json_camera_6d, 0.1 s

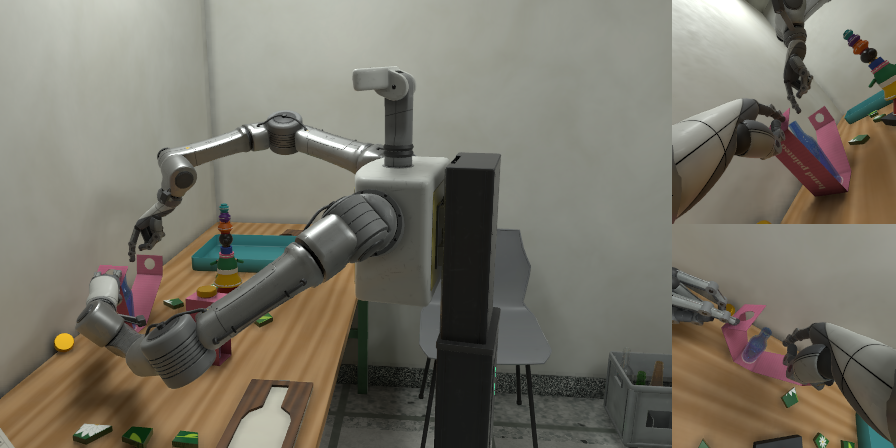R -481 82 1713, 17 97 19, -96 12 26, 0, tips 27 85 102, 31 118 131, 5 44 70, -11 40 64. L -554 191 1588, -21 39 90, 17 92 -36, 0, tips 27 -86 102, 31 -119 131, 5 -44 71, -12 -83 124. Base. Camera 1494, -1 -97 -26
{"right": {"position": [-0.481, 0.082, 1.713], "rotation": [-0.231, 0.231, -0.945, -0.958, 0.116, 0.262], "gripper": 0.000, "thumb": [0.027, 0.085, 0.102], "index": [0.031, 0.118, 0.131], "middle": [0.005, 0.044, 0.070], "ring": [-0.011, 0.040, 0.064]}, "left": {"position": [-0.554, 0.191, 1.588], "rotation": [0.962, -0.078, 0.261, 0.172, 0.916, -0.362], "gripper": 0.000, "thumb": [0.027, -0.086, 0.102], "index": [0.031, -0.119, 0.131], "middle": [0.005, -0.044, 0.071], "ring": [-0.012, -0.083, 0.124]}, "base": [0.000, 0.000, 0.000]}

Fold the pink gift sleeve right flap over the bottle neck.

{"right": {"position": [-0.478, 0.084, 1.712], "rotation": [-0.197, 0.225, -0.954, -0.965, 0.130, 0.230], "gripper": 0.000, "thumb": [0.027, 0.085, 0.102], "index": [0.031, 0.119, 0.131], "middle": [0.006, 0.044, 0.070], "ring": [-0.011, 0.041, 0.064]}, "left": {"position": [-0.547, 0.184, 1.613], "rotation": [0.962, -0.094, 0.255, 0.180, 0.925, -0.336], "gripper": 0.001, "thumb": [0.027, -0.086, 0.102], "index": [0.031, -0.119, 0.131], "middle": [0.005, -0.044, 0.070], "ring": [-0.011, -0.087, 0.127]}, "base": [0.000, 0.000, 0.000]}
